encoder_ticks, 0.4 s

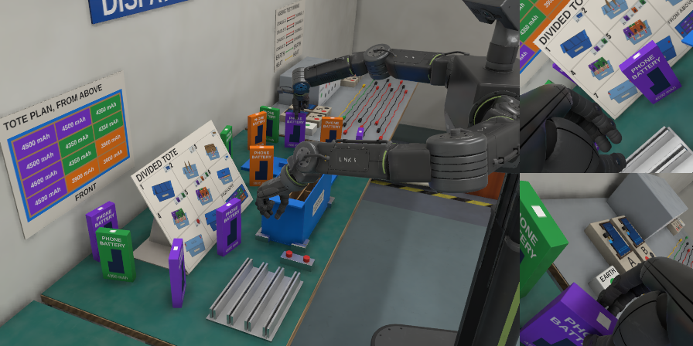R joints 86 48 -117 42 71 -66 95, 577 -591 140, 0 0 -100, 3 -100 0, 20, tips 13 21 105, 20 53 106, 5 55 105, -9 34 56, -18 33 50. L joints 108 62 -122 102 76 -39 31, 564 280 223, 0 0 -100, -95 31 0, 8, tips 13 -29 104, 20 -49 105, 6 -50 105, -9 -34 56, -18 -32 49. Torso joints 788. Base. Camera 462 1233 839, 12 -87 -47, -99 -15 2
3022,2597,718,2526,2860,1300,3125,20,13,21,105,20,53,106,5,55,105,-9,34,56,-18,33,50,3273,2751,665,3211,2918,1605,2396,8,13,-29,104,20,-49,105,6,-50,105,-9,-34,56,-18,-32,49,788,0,0,2048

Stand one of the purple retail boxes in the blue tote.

3022,2597,718,2526,2860,1300,3125,12,13,28,102,19,49,104,5,50,104,-9,34,55,-17,33,50,3273,2751,665,3211,2918,1605,2396,8,13,-30,104,20,-49,105,6,-50,105,-9,-34,56,-18,-32,49,788,0,0,2048
